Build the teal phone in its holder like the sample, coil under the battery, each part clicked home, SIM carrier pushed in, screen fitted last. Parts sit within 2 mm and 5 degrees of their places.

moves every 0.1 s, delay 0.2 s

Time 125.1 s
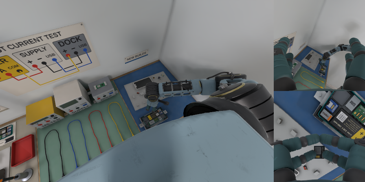C560 R529664318520598509468516406000t519494608i519507608m481513609r481486609e591585307 L386516280573507568565460435112t519566631i519434631m481434631r481566631e382573212 E472560

R533506475492459479500
R525508481493470483500
R518508486494479487500
R511506492497488492500
R506503496
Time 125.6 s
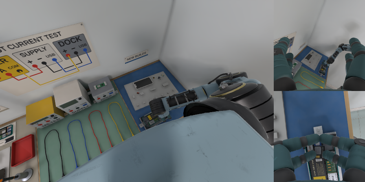C560 R545666307539590521538505408000t519494608i519507608m481513609r481486609e592585306 L386516280573507568565460435112t519566631i519434631m481434631r481566631e382573212 E472560

hold
hold
hold
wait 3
R500500500
hold
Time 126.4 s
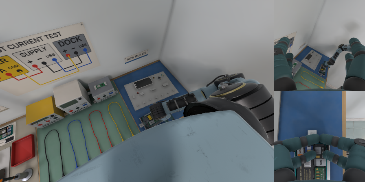C560 R548668305543587523548500412000t519494608i519507608m481513609r481486609e591586305 L386516280573507569565460435112t519566631i519434631m481434631r481566631e382573212 E472560

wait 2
R501502498500499501500
R501504498
R501505498
R501506499
hold
R501504500
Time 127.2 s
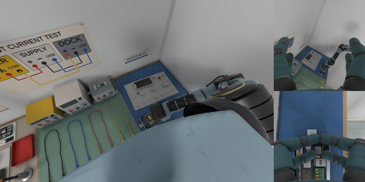C560 R547669305542588523548500413000t519494608i519507608m481513609r481486609e591586305 L386516280573507569565460435112t519566631i519434631m481434631r481566631e382573212 E472560

hold
R500501499
hold
hold
hold
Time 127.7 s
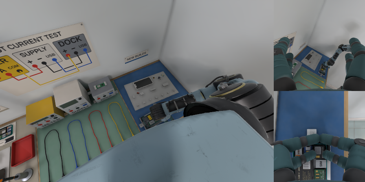C560 R547670305542588523548500413000t519494608i519507608m481513609r481486609e591587305 L386516280573507569565460435112t519566631i519434631m481434631r481566631e382573212 E472560

Rt500501500r500503498
Rt500498500i500502500m500498498r500502498
Rt500493501i500506501m500501499r500499499
Rt500490501i500509501m500503500r500497500
Ri500508501m500504500r500497500
Rm500503500
Rt500498500
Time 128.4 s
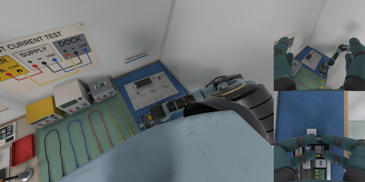C560 R547670305542588523548500413010t519486609i519513609m481515609r481485609e591587305 L386516280573507569565460435112t519566631i519434631m481434631r481566631e382573212 E472560

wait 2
R501498500
R501495500
R501493500
R501492499
R501494499
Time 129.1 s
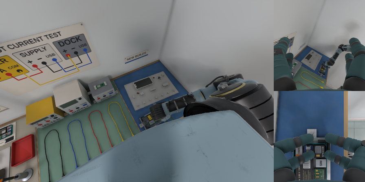C560 R547670305542588523548500413017t519483609i519517609m481517609r481483609e591587305 L386516280573507569565460435112t519566631i519434631m481434631r481566631e382573212 E472560

hold
hold
hold
Rt500505500i500495500m500495500r500505500
hold
Rt500505500i500495500r500505500
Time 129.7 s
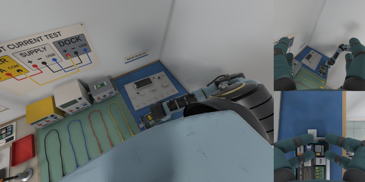C560 R547668305542588523548500413017t519483609i519517609m481517609r481483609e592586305 L386516280573507569565460435112t519566631i519434631m481434631r481566631e382573212 E472560

Rt500505500i500495500m500495500r500505500
Rt500505500i500495500m500495500r500505500
Rt500505500i500495500m500495500r500505500
Rt500505500i500495500m500495500r500505500
Ri500495500m500495500r500505500
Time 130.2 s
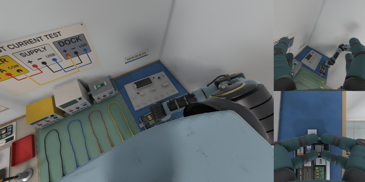C560 R547668305542588523548500413001t519491609i519509609m481510609r481491609e592586305 L386516280573507569565460435112t519566631i519434631m481434631r481566631e382573212 E472560

Rt500502499i500497499m500498499r500502499
R502502500500500499500t500502498i500496497m500497498r500503498
R503504501501500498500t500503498
R503506501r500503498
R503507501
R502509500t500502499i500497498
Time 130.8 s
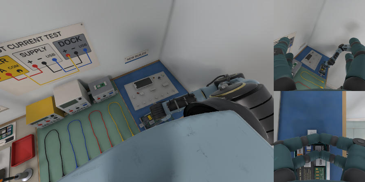C560 R548668305543587524548500413000t519494609i519506610m481506609r481494609e591586305 L386516280573507569565460435112t519566631i519434631m481434631r481566631e382573212 E472560

R502509500t500501499
R502509500i500498498
R502510500m500498499r500502499
R503510499
R502510499
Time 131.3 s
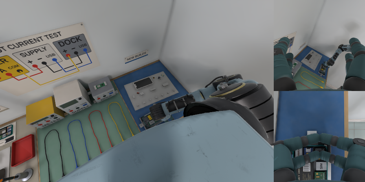C560 R548671306544587524548500413000t519494609i519507610m481506608r481494608e591587305 L386516280573507569565460435112t519566631i519434631m481434631r481566631e382573212 E472560

R502510499m500499501r500501501
R502508499t500501499i500498498
R501503499
R500498498
R500492498
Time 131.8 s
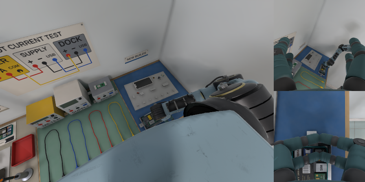C560 R549672306542587524548500412000t519494609i519507609m481506605r481494605e591587306 L386516280573507569565460435112t519566631i519434631m481434631r481566631e382573213 E472560

R499487498t500500499m500500502r500501502
R497481497
R495479496
R497484497t500501499
Rm500498499
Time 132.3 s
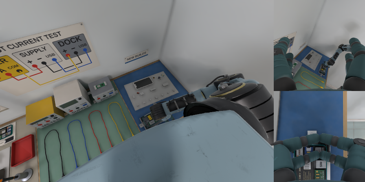C560 R548668305543587524548500413000t519494609i519507609m481507608r481493608e591586305 L386516280573507569565460435112t519566631i519434631m481434631r481566631e382573212 E472560

hold
hold
Rr500502499
hold
R498497502500502500500t500500499i500499499m500499500r500501499
R493491507500504501500t500496500i500503500m500503500r500497500
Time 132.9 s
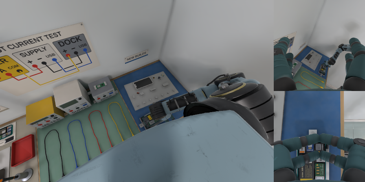C560 R547664305544587524548500413000t519494609i519507609m481507608r481493608e591586306 L386516280573507569565460435112t519566631i519434631m481434631r481566631e382573212 E472560

R484487517500509503500t500492501i500508501m500507501r500493501
R475485527500513505500t500492501i500509501m500508501r500492501
R466488538500518506500
R458491546500522506500i500503500m500503500r500497500
R453496552499525506500
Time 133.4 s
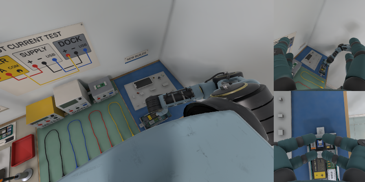C560 R541660311543588519539501408011t519486609i519514610m481513609r481487609e589586308 L386516280572507569565460435112t519566631i519434631m481434631r481566631e382573212 E472560

R450501554499526506500
R450506554499527506500t500501500
R451512554500527505500i500499500m500499500
R455518548500524504500
R463524540500520503500
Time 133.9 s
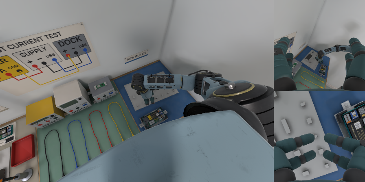C560 R521660332540591502502501400014t519485609i519515609m481515609r481486609e574592314 L386516280572507569565460435112t519566631i519434631m481434631r481566631e382573212 E472560

R473525529500514502500
R484524519501509501500
R492518510
R498511504501502501500
R501505501
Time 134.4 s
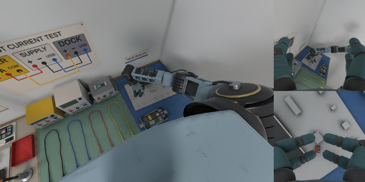C560 R508670346537592491478499403012t519486609i519514609m481514609r481486609e552595316 L386516279572507569565460435112t519566631i519434631m481434631r481566631e382573212 E472560

hold
hold
hold
R502504500
R502509500
R502512499
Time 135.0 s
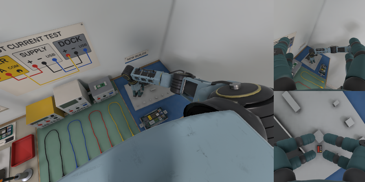C560 R507672347537593491477500403012t519486609i519514609m481514609r481486609e550596316 L386516279573507569565460435112t519566631i519434631m481434631r481566631e382573212 E472560

R502512499
R502510499
R502507500
R501504500
hold
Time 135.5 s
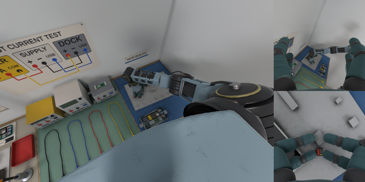C560 R507676347537593491477500403012t519486609i519514609m481514609r481486609e548597315 L386516279573507569565460435112t519566631i519434631m481434631r481566631e382573212 E472560

hold
R501500499
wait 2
Rt500505500i500495500m500495500r500505500
hold
Rt500505500i500495500m500495500r500505500
Rt500505500i500495500m500495500r500505500
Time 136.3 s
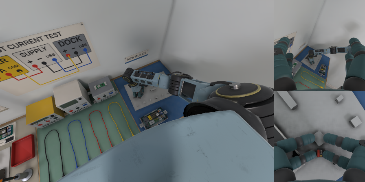C560 R507677347537593491477500403012t519486609i519514609m481514609r481486609e548597315 L386516279573507569565460435112t519566631i519434631m481434631r481566631e382573212 E472560

Rt500505500i500495500m500495500r500505500
Rt500500499i500499499m500499499r500501499
R502499500t500500498i500498497m500497497r500503497
R502497500i500499498
R502492500t500502498i500496497m500495496r500505496
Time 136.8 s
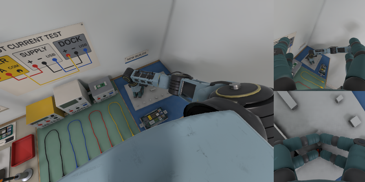C560 R507677347536593491477500403000t519493609i519507610m481509610r481491610e548597315 L386516279573507569565460435112t519566631i519434631m481434631r481566631e382573212 E472560

R501489499t500504498i500494496m500492494r500508494
R501487499t500504498
R501488499t500501500i500499499m500496497r500504497
R501490499t500499501i500501500m500497498r500503498
hold
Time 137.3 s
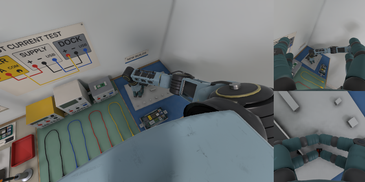C560 R507674347536593491477500403000t519494607i519506607m481509609r481491609e549596315 L386516279573507568565460435112t519566631i519434631m481434631r481566631e382573212 E472560

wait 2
Rt500502498i500497498m500495496r500505496
Rt500504497i500494496m500492494r500508494
R502499499501501500500
R502496497504507500500t500501500i500499499m500496497r500504497
R502493493507514501500t500499501i500501500m500497498r500503498
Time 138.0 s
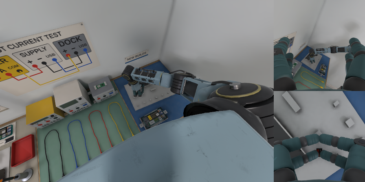C560 R507672347537593491477500403000t519494607i519506607m481509609r481491609e550596316 L386516279573507569565460435112t519566631i519434631m481434631r481566631e382573212 E472560

R503491488511524502500
R503490483515532503500
R504491479518541504500
R504492476520547505500t500502498i500497498m500495496r500505496
R504494475520552506500t500504497i500494496m500492494r500508494
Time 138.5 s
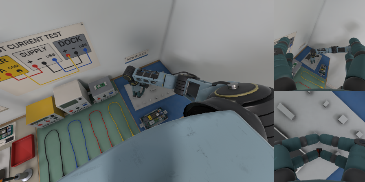C560 R508669344533594494455510411000t519493608i519507608m481509609r481491609e556597314 L386516279573507568565460435112t519566631i519434631m481434631r481566631e382573212 E472560

R504495475520554506500
R504496474518554507500t500500501i500499500m500496497r500504497
R505496474517554508500t500499501i500501501m500497498r500503498
R505497474516555510500
R504497474515555511500
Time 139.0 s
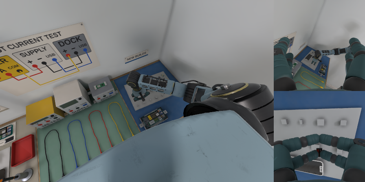C560 R508666334523597501407522470000t519494607i519506607m481509609r481491609e566602305 L386516279573507568565460435112t519566631i519434631m481434631r481566631e382573212 E472560

R504498474514555511500t500501499i500498499m500496497r500504497
R504498474513555512500t500503498i500495497m500493495r500507495
R504499474511555513500t500504497i500494496m500492494r500508494
R504499474510555514500t500502498i500497497m500494495r500506495
R504500474509555515500t500499500i500501500m500497498r500503498
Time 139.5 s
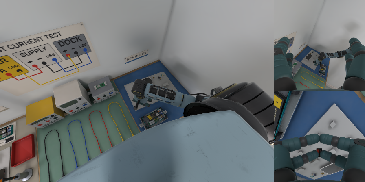C560 R509665324512599509413506549000t519493608i519506608m481509609r481491609e574607291 L386516279573507568565460435112t519566631i519434631m481434631r481566631e382573212 E472560

R505500474508555515500
R505501474506555516500
R504501474505555517500
R504502474504555518500t500502499i500497498m500495496r500505496
R504503475503554519500t500504498i500494496m500492494r500508494
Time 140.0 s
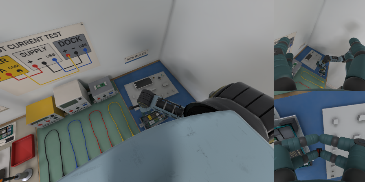C560 R510665314501599516468485594000t519493608i519507608m481509609r481491609e579610270 L386516280573507568565460435112t519566631i519434631m481434631r481566631e382573212 E472560

R505504475502554520500
R505504475501553520500t500501500i500499500m500496497r500504497e493481437
R505505477500548519500t500499501i500501501m500497498r500503498
R504506480499540516500
R503507485499530513500
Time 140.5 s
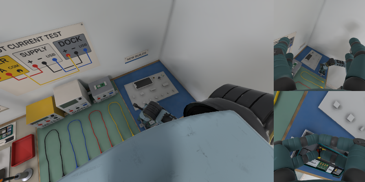C560 R511667303489596524556486582000t519494608i519506607m481509609r481491609e578605243 L386516280573507568565460435112t519566631i519434631m481434631r481566631e382573213 E472560

R503507489499522509500
R502505494500513506500t500502498i500497497m500495496r500505496
Rt500504497i500494496m500492494r500508494
R501501499i500494496
Rt500501500i500499500m500496497r500504497
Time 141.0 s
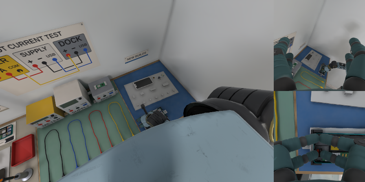C560 R512669297483594529587500550000t519493608i519507608m481509609r481491609e574599228 L386516280573507569565460435112t519566631i519434631m481434631r481566631e382573213 E472560

Rt500499501i500501501m500497498r500503498
hold
R501500499499500500500
R500502499
R500503499t500502498i500497497m500495496r500505496
R500505499t500504497i500494496m500492494r500508494
R501505500t500504497
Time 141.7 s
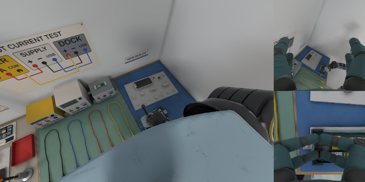C560 R512669297483594529588501548000t519492609i519507608m481509609r481491609e573599228 L386516280573507569565460435112t519566631i519434631m481434631r481566631e382573213 E472560

R501504500t500501500i500499500m500496497r500504497
Rt500499500i500501500m500497498r500503498
Ri500502500
Rt500499500i500501500
Rt500501499i500499499m500496497r500504497
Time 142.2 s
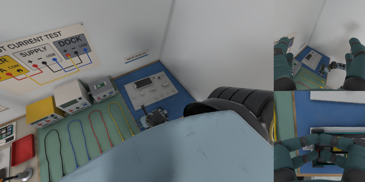C560 R512671297483594529588501548000t519493608i519506607m481509609r481491609e573599228 L386516280573507569565460435112t519566631i519434631m481434631r481566631e382573213 E472560

Rt500503498i500495497m500493495r500507495
Rt500504497i500494496m500492494r500508494
hold
Rt500501500i500499499m500495496r500505496
Rt500496501i500504501m500501498r500500498
Rt500492502i500509503m500505500r500496500
Ri500508502m500505500r500495500
Rt500496501
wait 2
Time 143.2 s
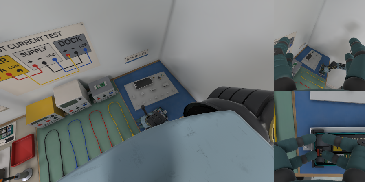C560 R512671297483594529588501548010t519486609i519513609m481513609r481487609e573599228 L386516280573507569565460435112t519566631i519434631m481434631r481566631e382573213 E472560

hold
R501498500
R501496500
R501493499
R502492499
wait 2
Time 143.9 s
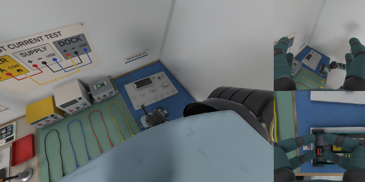C560 R512670297483594529588501548012t519486609i519514609m481514609r481486609e573599228 L386516280573507569565460435112t519566631i519434631m481434631r481566631e382573213 E472560

R501499500
hold
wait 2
Rt500505500i500495500m500495500r500505500
hold
Rt500505500i500495500m500495500r500505500
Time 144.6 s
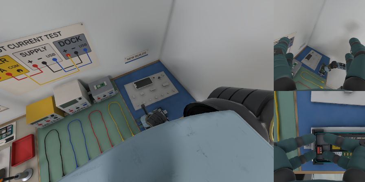C560 R512669297483594529588501548012t519486609i519514609m481514609r481486609e573599228 L386516280573507569565460435112t519566631i519434631m481434631r481566631e382573213 E472560

Rt500505500i500495500m500495500r500505500
Rt500505500i500495500m500495500r500505500
Ri500495500m500495500r500505500
R501501500501500500500t500501499i500498499m500497499r500502499
R501504500504500501500t500502499i500497498m500497498r500503498
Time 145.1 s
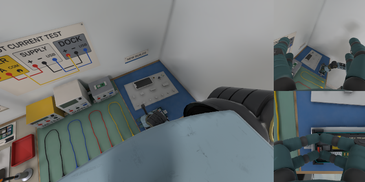C560 R512669297483594529588501548000t519494609i519507609m481507609r481493609e573599228 L386516280573507569565460435112t519566631i519434631m481434631r481566631e382573213 E472560

R501506500505500501500t500502498i500496497m500497497
R501507500
R501508500i500497498r500503498
R501509500t500502499m500497498e501503504
R501509501
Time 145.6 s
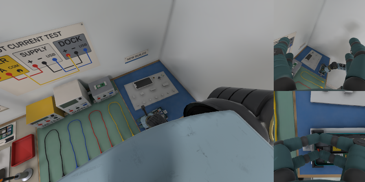C560 R512671297482593533588500548000t519494609i519507609m481506609r481493609e573598227 L386516280573507569565460435112t519566631i519434631m481434631r481566631e382573213 E472560

R501509500m500498499
R501510500r500502500
R501511500i500498498m500499500r500501500
Rt500501499
R502510500m500500502r500500502
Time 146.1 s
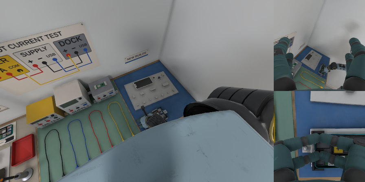C560 R511672298482593533588500548000t519494609i519507609m481505606r481494606e573599228 L386516280573507569565460435112t519566631i519434631m481434631r481566631e382573213 E472560

R502506500r500499503
R502501499i500498498m500501503
R503495499
R502490499t500501499r500499503
R502484498m500501502r500499502
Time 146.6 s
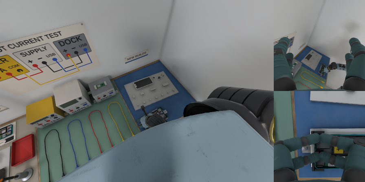C560 R511672297483593532588500548000t519494609i519507609m481506605r481494605e573599228 L386516280573507569565460435112t519566631i519434631m481434631r481566631e382573213 E472560

R503480495
R504482494m500499500
R503488496r500501500
Ri500499499
Rt500500499
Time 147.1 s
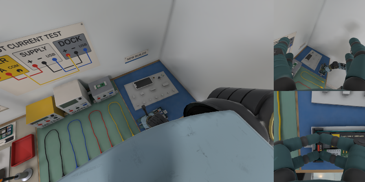C560 R512666296482593533588500548000t519494609i519507609m481507608r481492608e574596225 L386516280573507569565460435112t519566631i519434631m481434631r481566631e382573213 E472560

hold
Rr500501499
Rm500498499r500502499
Ri500498499
R501502500t500501500
R501509502
R499517505e498508508
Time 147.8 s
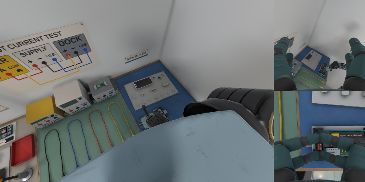C560 R512665296482593533588499548000t519493608i519507609m481506608r481493608e574596225 L386516280573507569565460435112t519566631i519434631m481434631r481566631e382573213 E472560

R499518505
R500515503
R501511501
R501511501
R500511501t500502499
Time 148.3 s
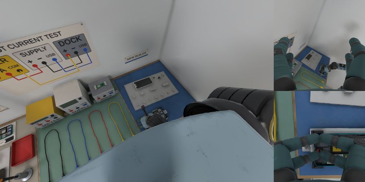C560 R512671297482593533588500548000t519494609i519507609m481506608r481493608e574598227 L386516280573507569565460435112t519566631i519434631m481434631r481566631e382573213 E472560

R501513501
R501513500
R501513500t500501499m500499503r500500503
Rm500500504
R502511500r500499504
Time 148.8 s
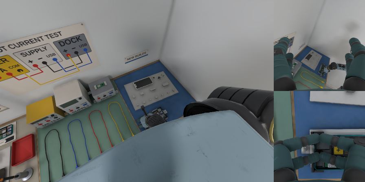C560 R511673298482593533588500548000t519494609i519507609m481506604r481494604e573599229 L386516280573507569565460435112t519566631i519434631m481434631r481566631e382573213 E472560

R502505499
R503499499
R503492498
R503486497m500501504r500499504
R503480495r500499502e506491493
